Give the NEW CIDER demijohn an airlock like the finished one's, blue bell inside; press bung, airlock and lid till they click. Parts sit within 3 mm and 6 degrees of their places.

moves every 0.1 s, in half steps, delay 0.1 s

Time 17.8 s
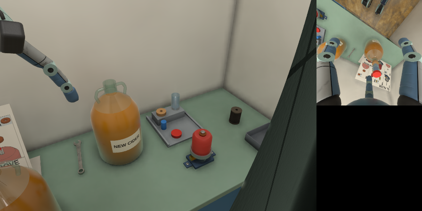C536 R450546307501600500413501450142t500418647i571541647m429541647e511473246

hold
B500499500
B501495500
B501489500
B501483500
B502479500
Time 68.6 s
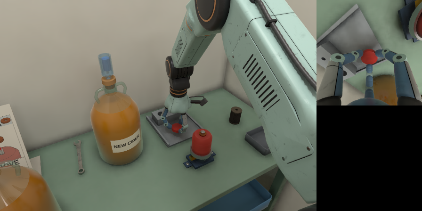C536 R515637409500600501443500418036t500474646i522513646m476514646e532516346

R488404497t500512495i486492494m516490493
R483402496t500514494i484491492m518489492
R479402494t500516493i482490491m519488490
R473402493i481489491m521487490
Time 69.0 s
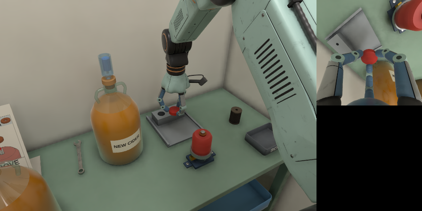C536 R512616408500600501443501418036t500475646i522513646m476514646e532505338

R469404491
R465404492m520488490
R463404490t500506499i492495497m507496498
R460410488t500492507i508505508m492506509
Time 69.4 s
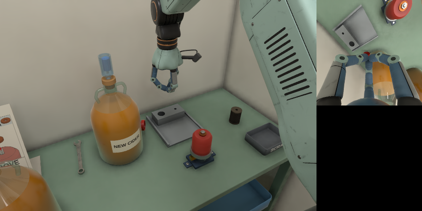C536 R504594406500600501443501418000t500490640i506503639m493502638e532498330

R473440493t500493506i507505507m492506508
R490480497t500497504i504503505m496504505
R500500500498500500500t500504501i499500502m501499502
Rt500507501m503498501
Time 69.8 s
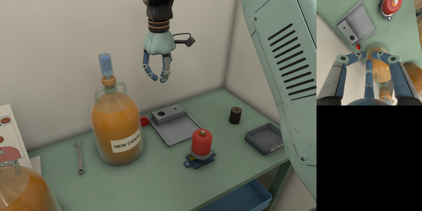C536 R501587405500600500443500418011t500487647i511507647m488507647e531496328

R500500500t500506500i496498500m504498500
R500500500t500506500i496497500m505497500
Rt500506500i496497500m505497500
Ri496497500m505497500
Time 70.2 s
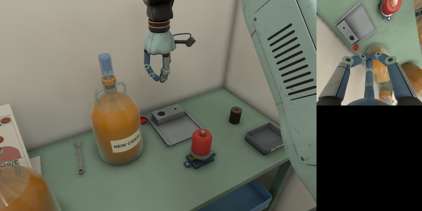C536 R501587405500600500443500418001t500493648i508505647m492505648e531497328

Rt500504498i496498498m505497498
Rt500506497i493496497m507496496
R491508511500498500500
R483518524502494502500i494496497
R472530539504488504500
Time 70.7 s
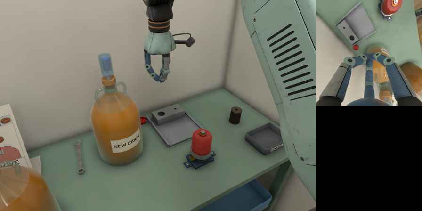C536 R500588406500600500444500417000t500494647i507504647m494504647e530499330

R462538553506484503500
R455548561507478505500
R453556566509472507500
R455564561511470507500i494497497
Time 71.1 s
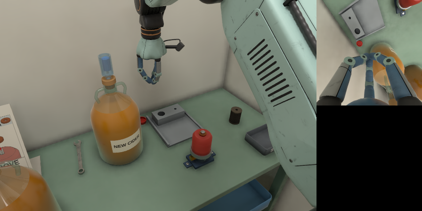C536 R491597418496600504457502410000t500494647i507504647m494504647e525512341

R460574553511472507500
R467586542509474507500
R473592531509478507500
R480598520507486505500i495497497m506497497
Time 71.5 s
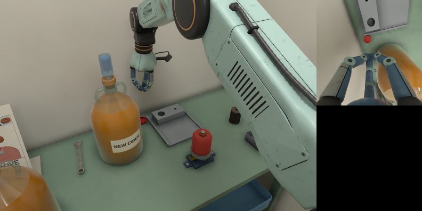C536 R483614429491599508476506403000t500494647i507504647m493504647e521527349

R485598512504492504500
R489592509t500505498
R491580507m505497497
R494562503
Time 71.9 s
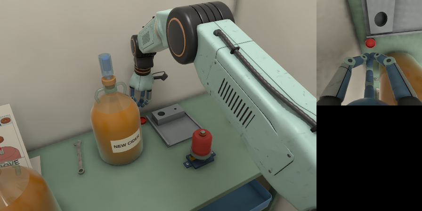C536 R480635432488599510482507402000t500494648i507505647m494505648e518540353

R498540500t500504497
R500518500
hold
hold
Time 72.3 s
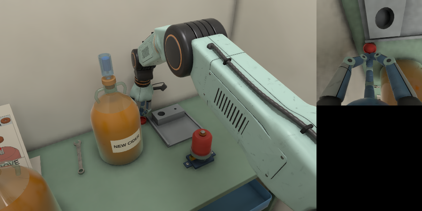C536 R479642432488599510481508402000t500494647i507504647m493505647e518543354

R500512502
R500524504
R501528506
R502526504
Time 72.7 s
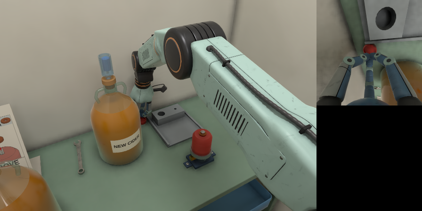C536 R479646433488599510481508402000t500493647i507504647m493504647e518547355

R500520502
R500514500i495498497
R500512500
R500510500
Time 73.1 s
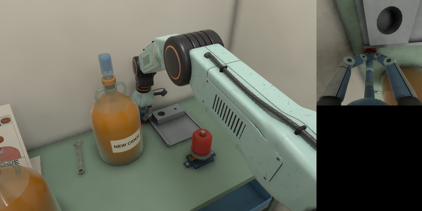C536 R479650433488599510481508402000t500494647i507505647m493504647e517550355

R500506500t500504498
R500502500
hold
hold
R500504496
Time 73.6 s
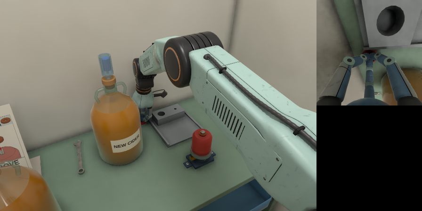C536 R479651433488599510481508402000t500494647i507505647m493504647e517550355

R499506490498500500500m505498497
R498504486494500499500
R500502484492500499500t500507497i492496496m508496495
R500502484490500499500t500513493i485491490m516491490
